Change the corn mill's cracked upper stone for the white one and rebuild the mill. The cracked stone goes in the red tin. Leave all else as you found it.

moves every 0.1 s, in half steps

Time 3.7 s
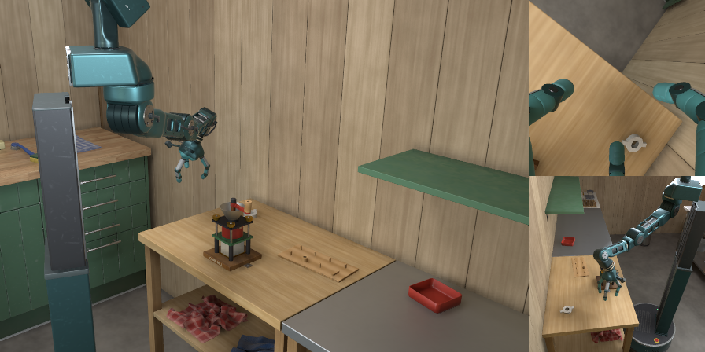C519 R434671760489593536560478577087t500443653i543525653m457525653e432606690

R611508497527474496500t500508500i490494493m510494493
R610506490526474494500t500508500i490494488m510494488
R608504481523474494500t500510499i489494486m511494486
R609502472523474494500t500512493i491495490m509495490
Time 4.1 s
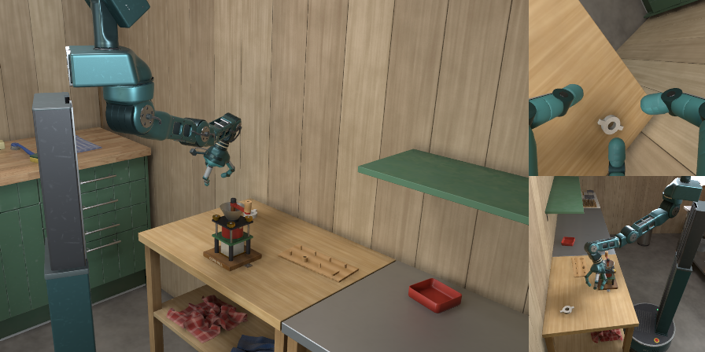C519 R454672758484586548546463581062t500452652i530518641m470518641e445609684

R606502465524474491500t500512489i497498495m503498495
R605502458522474489500t500512486i497498498m503498498
R600502452518474488500t500511490i498499500m502499500
R596500444517474486500t500509498i492495496m508495496
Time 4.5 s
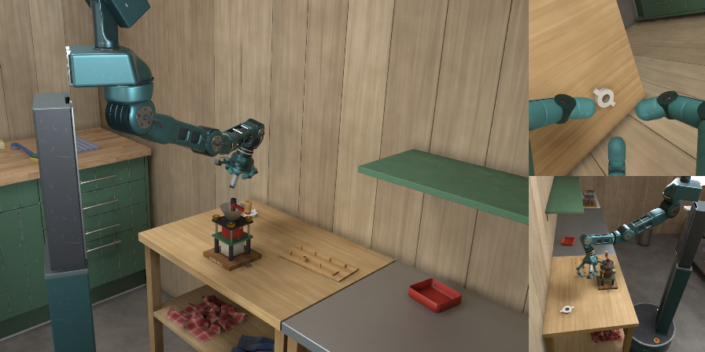C519 R479672748479578558524446581042t500470637i525514636m475514636e456614676

R590502436515474487500t500495505i499499500m501499500
R587504429513474487500t500497500
R580504424511474485500t500500497
R575506418510474487500t500505496
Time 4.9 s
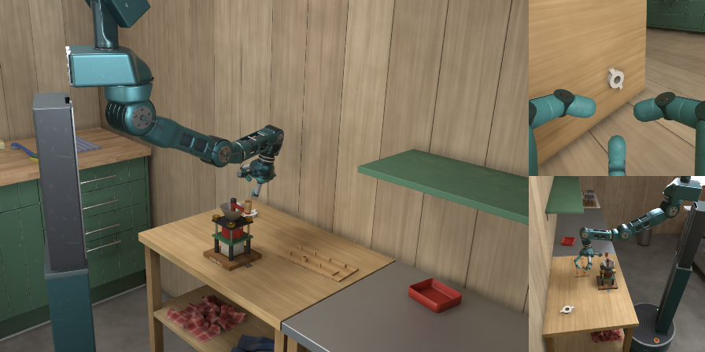C519 R495673735475575561506438578041t500468639i523514636m477514636e464620666

R568506413507476486500t500502498i496498499m504498499
R563506410506476485500t500510494i487492492m513493492
R556508405504476486500t500501499i501501500m499501500
R552508403503476487500i505503502
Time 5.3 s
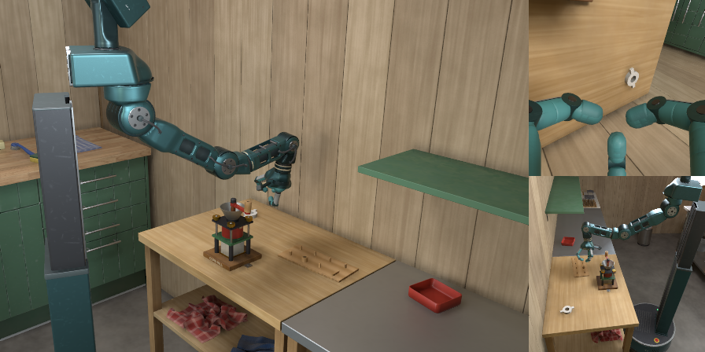C519 R509674716472575560486435574025t500476634i516509632m484510632e470626655

R545508401500478487500
R541510399497478487500
R536508398497478490500
R530508395497480490500
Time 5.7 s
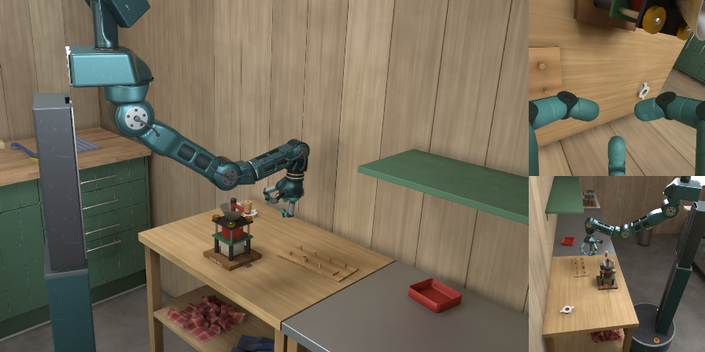C519 R517676694469578555468437571039t500472636i524514636m476514636e473630644

R526508393495482488500
R521508393494482489500
R518506392494482492500
R514506391494484492500
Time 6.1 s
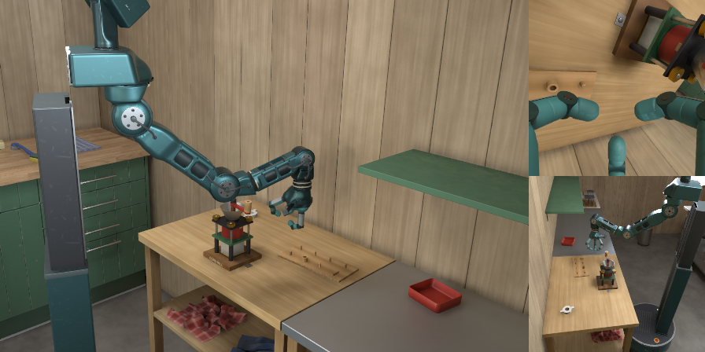C519 R522678671468582548454443568040t500472636i524514636m476514636e473636633

R509504391491484492500
R505502390491486492500
R501500391492488494500
R498500390491490495500
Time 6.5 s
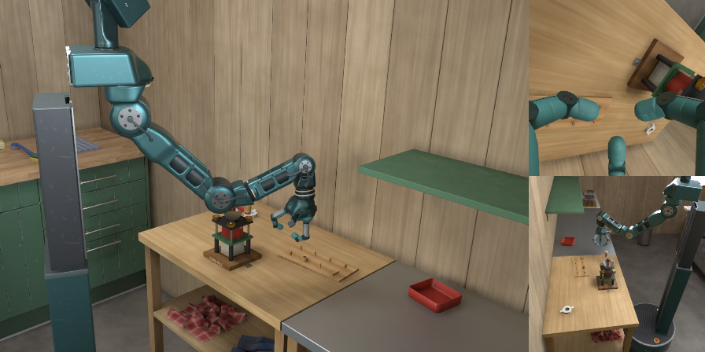C519 R524678647468586540445449566040t500472636i524514636m476514636e471640623

R495498390489490493500
R492498390489492493500
R488494391489494493500
R486492392491496495500
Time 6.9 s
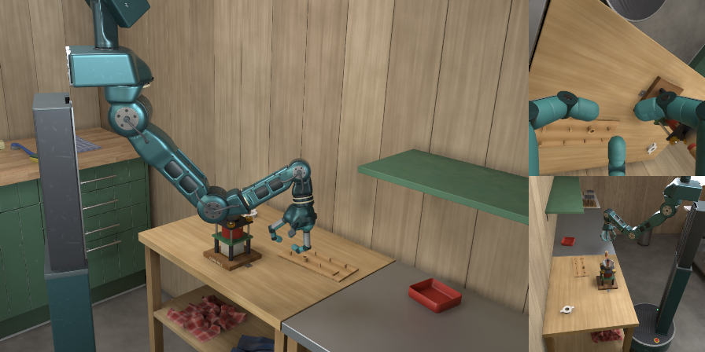C519 R522677621471591531438458566040t500472636i524514636m476514636e468644614

R484490392489498493500
R481488392489498493500
R479484393489500493500
R475484394489502493500
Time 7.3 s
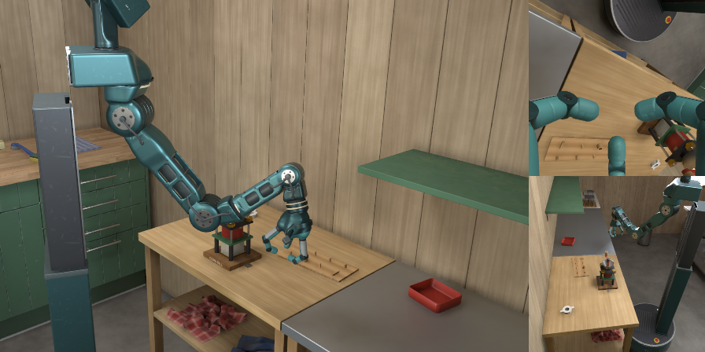C519 R518675597476594524436466569040t500472636i524514636m476514636e464647605

R473482395488506492500
R472480396488506492500
R469476396487508490500
R466474399487510490500
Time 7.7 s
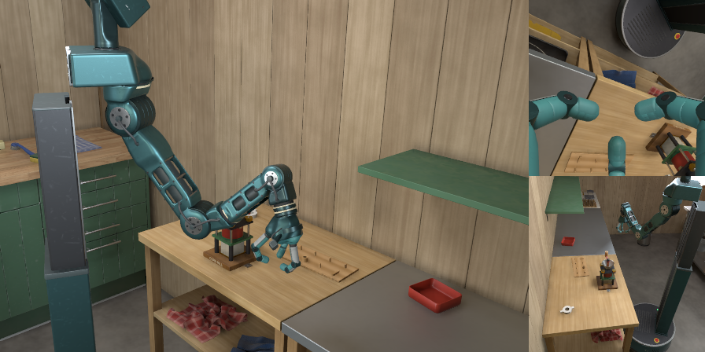C519 R513671578482597518437475574040t500472636i524514636m476514636e460649597

R464472400487512490500
R462470400487512490500
R459468402485514489500
R458468408485516489500
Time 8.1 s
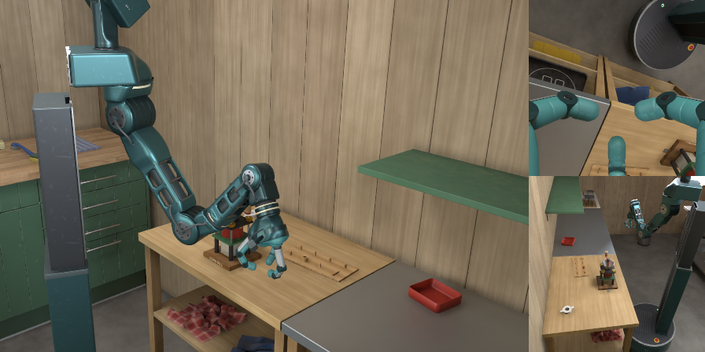C519 R504664554493599508444489582040t500472636i524514636m476514636e456649588

R460472419487514490500
R464474434488512492500
R470478447491510495500
R477482459493508495500
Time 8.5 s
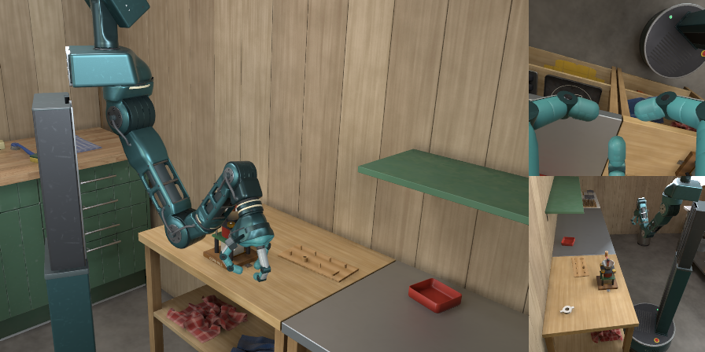C519 R496659540499600501451498587040t500472636i524514636m476514636e452649582

R488490479
hold
R500500500
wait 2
B499500505
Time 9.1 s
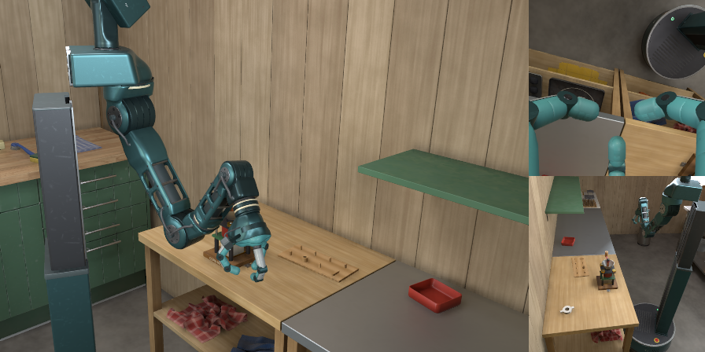C519 R495658538500600500452500588040t500472636i524514636m476514636e452649581

B497500514
B495500524
R500498503 B493500534
B491500543
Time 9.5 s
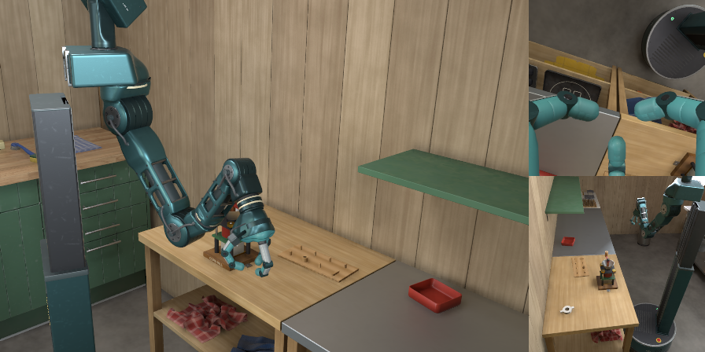C519 R498658544500600501447499585040t500472636i524514636m476514636e451649584

B488499552
B487499560
R498500501 B486499566
B485499571
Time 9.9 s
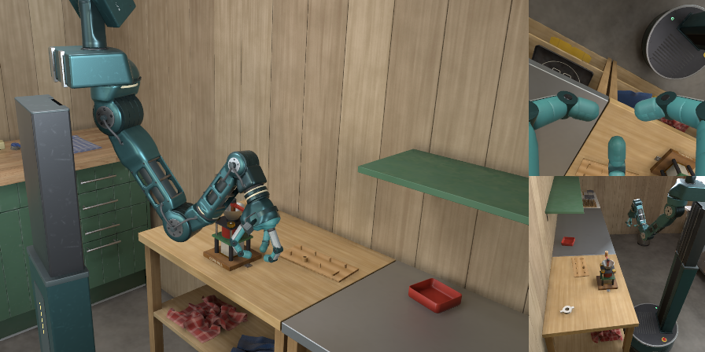C519 R502658563500600500431500572040t500472636i524514636m476514636e449649592

R501500502 B483499575
B482499580
B482499582
B482499583
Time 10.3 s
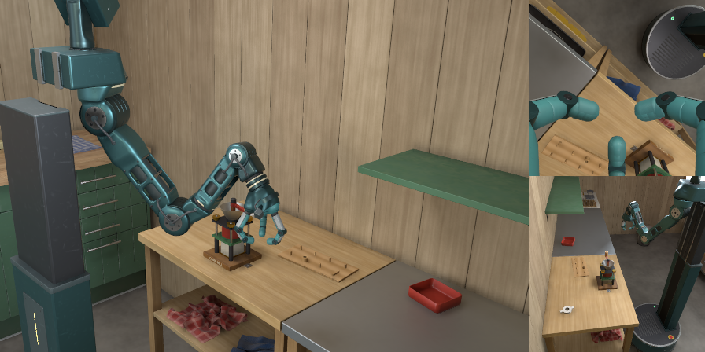C519 R502658586500600500416500554040t500472636i524514636m476514636e444649601

B482499583
B482499583
B483499580
B484499576
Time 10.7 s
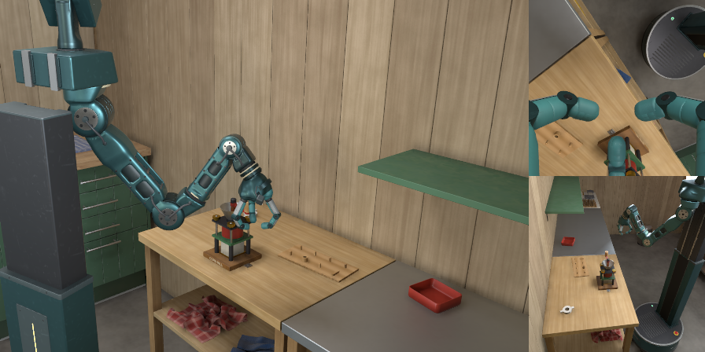C519 R497658606500600500407500536040t500472636i524514636m476514636e437649610

B485499571
B486499565
B487499557
B489499548
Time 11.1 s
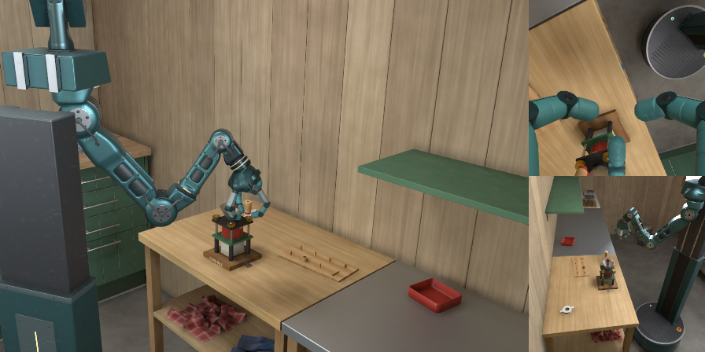C519 R489658625500600500401500515040t500472636i524514636m476514636e429649616

R500500498 B491499540
B493499531
B495500521
B498500511
